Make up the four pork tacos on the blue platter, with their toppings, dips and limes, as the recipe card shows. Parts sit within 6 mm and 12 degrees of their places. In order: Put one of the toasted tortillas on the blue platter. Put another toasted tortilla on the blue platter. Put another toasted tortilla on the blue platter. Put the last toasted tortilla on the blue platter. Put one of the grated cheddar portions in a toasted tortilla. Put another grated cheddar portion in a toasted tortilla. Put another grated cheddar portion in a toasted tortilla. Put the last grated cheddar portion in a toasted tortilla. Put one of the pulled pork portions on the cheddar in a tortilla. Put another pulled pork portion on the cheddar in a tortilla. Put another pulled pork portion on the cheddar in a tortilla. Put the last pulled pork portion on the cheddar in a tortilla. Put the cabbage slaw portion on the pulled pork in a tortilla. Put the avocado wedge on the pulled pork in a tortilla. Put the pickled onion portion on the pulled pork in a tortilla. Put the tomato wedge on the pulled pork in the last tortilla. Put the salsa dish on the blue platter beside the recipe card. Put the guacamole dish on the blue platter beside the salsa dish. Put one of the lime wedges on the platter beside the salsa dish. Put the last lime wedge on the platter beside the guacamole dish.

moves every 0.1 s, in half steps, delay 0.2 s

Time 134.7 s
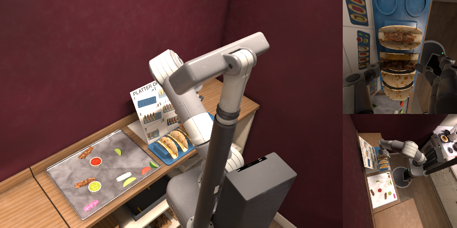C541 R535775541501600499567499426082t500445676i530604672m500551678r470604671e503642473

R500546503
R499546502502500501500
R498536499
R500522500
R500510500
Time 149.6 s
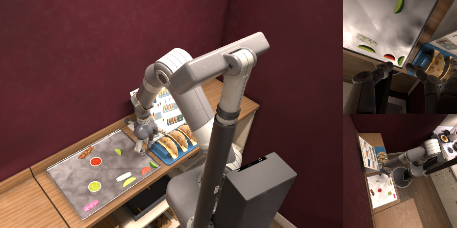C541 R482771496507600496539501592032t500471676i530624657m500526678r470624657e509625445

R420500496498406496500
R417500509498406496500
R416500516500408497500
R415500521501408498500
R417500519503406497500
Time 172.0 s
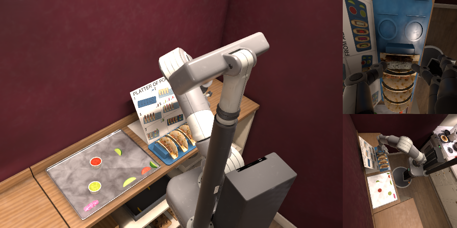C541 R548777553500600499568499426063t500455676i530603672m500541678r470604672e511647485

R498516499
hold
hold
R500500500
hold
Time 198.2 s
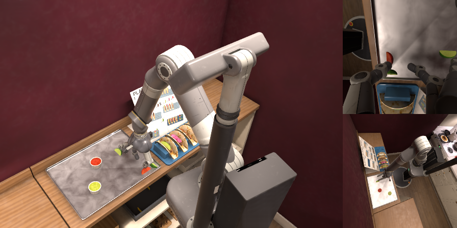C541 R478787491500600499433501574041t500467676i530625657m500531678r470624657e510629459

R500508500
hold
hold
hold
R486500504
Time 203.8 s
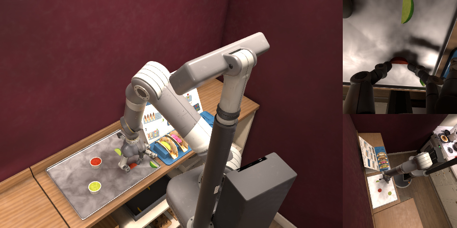C541 R469792488500600500572500570041t500467676i530625657m500530678r470617663e492637446

Rt500504500m500496500
Rt500504500m500496500
Rt500505500
Rm500496500
Rt500505500m500496500
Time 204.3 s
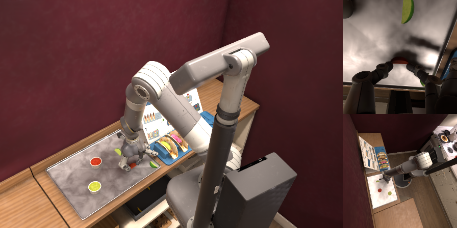C541 R469792488500600499571501570034t500470676i530625657m500527678r470625657e492637446

Rt500499500m500501500
Rt500503499i500499501m500496499r500499501
Rt500506498i500493506m500492498r500496504
Rt500508498m500489497r500491507
Ri500492506r500491508
Ri500492506r500492506
Ri500492506r500492506
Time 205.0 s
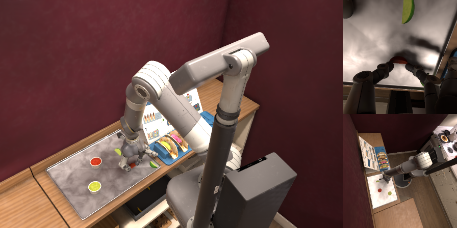C541 R469792488499600499571501570029t500472676i530620661m500524677r470621660e492637446

Ri500492505r500492505
R503504500i500492505r500492505
R503502500i500492505r500492505
R503494500i500492505r500492505
R500480500i500492505r500492505
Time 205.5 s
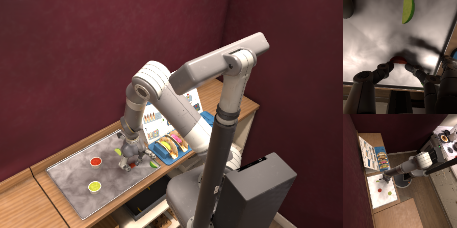C541 R469792488499600499571501570028t500472676i530609669m500523677r470609669e492637446

R500458500i500492504
R503440503500502500500
R512430507498508499500
R526430519498518499500i500496501
R551444542497536497500
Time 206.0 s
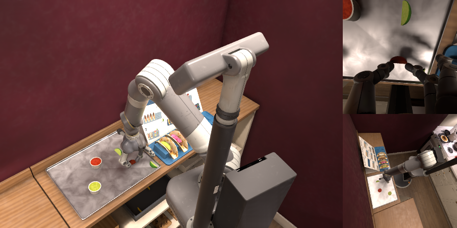C541 R470784488499600500572501570027t500473676i530598675m500524678r470600675e496632442

R575462562495552496500
R589480571494562498500
R594492575494566498500
R594498575494566498500
R594500575494566498500
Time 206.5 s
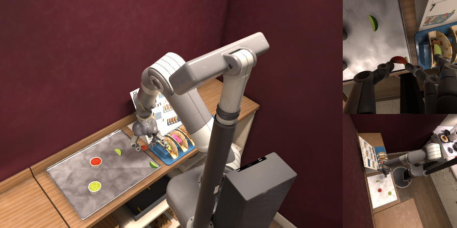C541 R485771501500600496593501537027t500473676i530594676m500524678r470600675e505626442

R595502573496566499500
R595502573496564499500
R595502573497564500500
R592504574497564500500
R586506566497560500500
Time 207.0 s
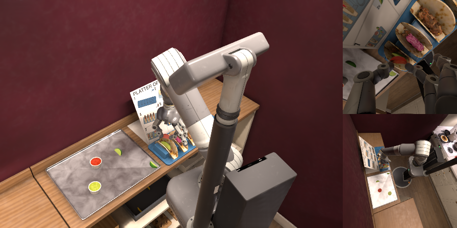C541 R511771521497600492597501475027t500473676i530594676m500524678r470600675e505631458

R575508557499550502500
R552512541499536502500
R532512524500522500500
R514508511502510501500
hold
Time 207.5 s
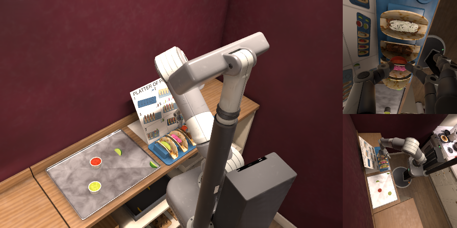C541 R532773538491599491572500431027t500473676i530594676m500524678r470600675e508640475

R501500498501500498500
hold
R498500499500500500500
hold
hold
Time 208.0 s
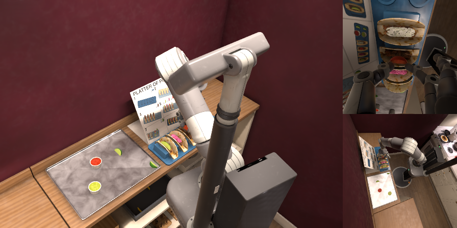C541 R534774539491599492569501427027t500473676i530594676m500524678r470600675e508641476

hold
R499510502
R499522502
R500528500
R500528500
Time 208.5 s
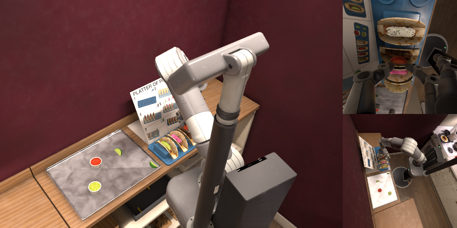C541 R534775539491599492569501427027t500473676i530594676m500524678r470600675e508642477

R500522500
R501516498
R501508498
hold
hold
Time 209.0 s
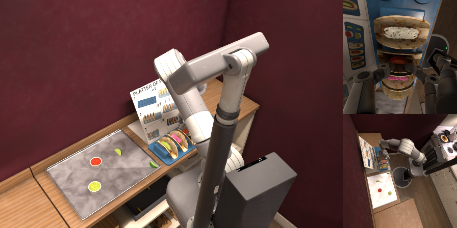C541 R534781539491599492569501427027t500473676i530594676m500524678r470600675e507645480

Rt500506498i500503499m500492497r500502498
Rt500502499i500512494m500497499r500511493
Rt500497500i500522488m500504500r500519487
Rt500495500i500521487m500506500r500518488
Ri500516489m500507501r500515488
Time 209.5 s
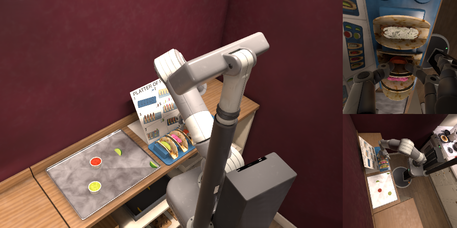C541 R534781539491599492569501427028t500473676i530597675m500524678r470602673e507645480

Ri500512490m500504500r500509492
Rm500501500r500506495
hold
R500496500
R500486500
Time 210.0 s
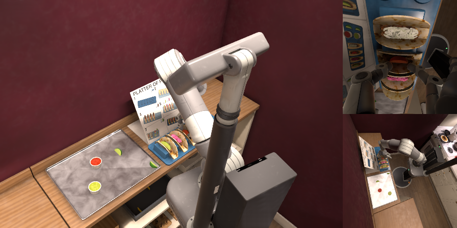C541 R534781539491599492569501427038t500468676i530622658m500530678r470623658e507645480

R500484500
R500492500
hold
hold
hold
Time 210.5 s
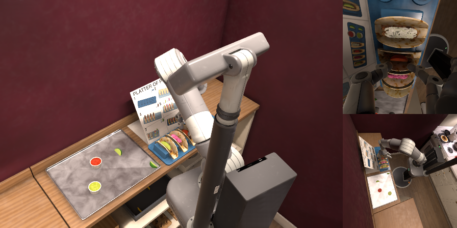C541 R534779539491599492569501427038t500468676i530624657m500530678r470625657e508644479

R494482498t500491500m500509500
R485466493t500487500m500513500
R457458480
R427460466501500498500
R401472457501500496500
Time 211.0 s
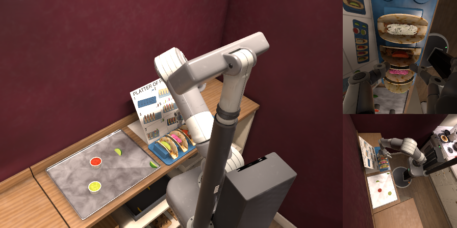C541 R531774538491599492568501427055t500461676i530624657m500538678r470625657e507642476

R389486449501500496500
R384496448503500497500
R384498448
R383498447501500498500e456508427
R383500447503500497500
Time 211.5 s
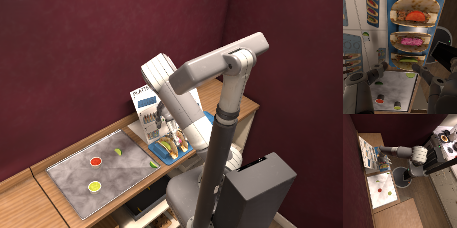C541 R503769525493600495568501427063t500456676i530624657m500542678r470625657e498636457

R383500447503500497500
R384500446501500498500
R386500447501500498500
R384502448501500498500
R384502448501500498500
